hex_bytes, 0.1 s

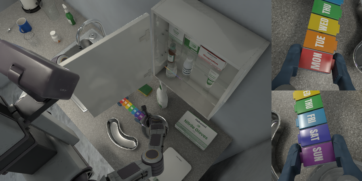R -83 1192 399, -53 68 51, 70 1 72, 44. L -190 1192 503, 49 74 -47, -69 0 -72, 44. Base. Camera 1303, -8 90 43, 100 9 0

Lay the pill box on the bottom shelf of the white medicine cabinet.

80080080080080080086380080080080080080000D800800800
